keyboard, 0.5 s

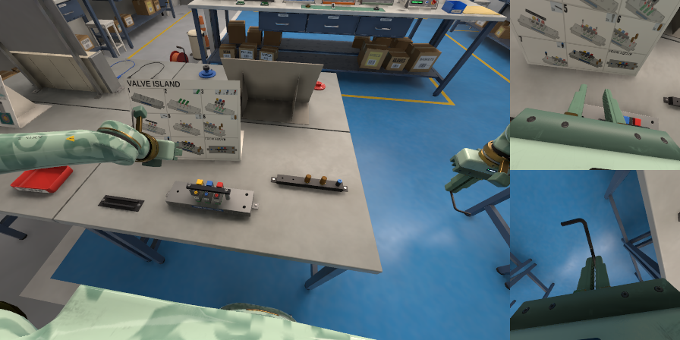R 570 463 303, 0 100 0, -92 0 39, 4. L -251 425 408, 9 77 64, 99 1 -15, 30. Base. Camera 601, 0 78 62, 100 0 0

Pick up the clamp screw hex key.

R> a74 r13 w8 i3 q2 j7 x4 L> d43 s6 k14 q20 l14 x6
